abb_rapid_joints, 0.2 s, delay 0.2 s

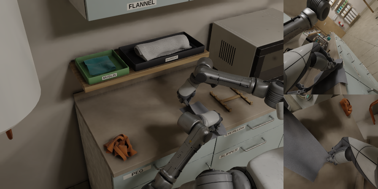R joints 81 19 -62 65 81 -72 -53, 764 50 53, 37 -23 -90, -22 92 -33, 0, tips 19 53 134, 27 59 137, 7 52 136, -12 51 132. L joints 27 25 -31 130 46 -67 -13, 553 -3 48, 34 -32 -88, -22 88 -41, 0, tips 18 -48 135, 27 -54 136, 5 -54 136, -11 -52 132. Torso joints 662. Base. Camera -330 543 996, 78 -18 -61, -23 -97 -1
T_ROB_R: MoveAbsJ [80.7,18.9,-62.1,65.1,81.0,-72.0,-53.1], vmax, fine, tool0;
T_ROB_R: g_MoveTo 0.0;
T_ROB_R: Set_thumb [18.9,52.7,133.8];
T_ROB_R: Set_index [27.0,59.3,137.1];
T_ROB_R: Set_middle [6.9,52.2,136.3];
T_ROB_R: Set_ring [-11.6,51.5,131.7];
T_ROB_L: MoveAbsJ [27.4,25.0,-31.1,130.0,45.6,-66.9,-12.9], vmax, fine, tool0;
T_ROB_L: g_MoveTo 0.0;
T_ROB_L: Set_thumb [18.0,-47.8,134.8];
T_ROB_L: Set_index [26.9,-53.7,135.6];
T_ROB_L: Set_middle [5.0,-53.8,136.3];
T_ROB_L: Set_ring [-11.1,-51.7,131.7];
Set_torso [662.0];
Set_base [0.0,0.0,0.0];

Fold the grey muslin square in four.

T_ROB_R: MoveAbsJ [81.0,16.1,-63.7,62.1,79.7,-72.3,-52.5], vmax, fine, tool0;
T_ROB_R: Set_thumb [23.9,89.5,112.9];
T_ROB_R: Set_index [18.7,31.7,124.2];
T_ROB_R: Set_middle [4.7,39.1,128.2];
T_ROB_R: Set_ring [-11.6,51.6,131.8];
T_ROB_L: MoveAbsJ [23.8,25.9,-30.3,129.8,46.7,-62.6,-16.1], vmax, fine, tool0;
T_ROB_L: g_MoveTo 0.6;
T_ROB_L: Set_thumb [23.5,-89.1,111.6];
T_ROB_L: Set_index [17.5,-29.4,123.1];
T_ROB_L: Set_middle [5.5,-41.2,128.8];
T_ROB_L: Set_ring [-11.1,-51.6,131.7];
Set_base [-0.2,0.0,0.0];
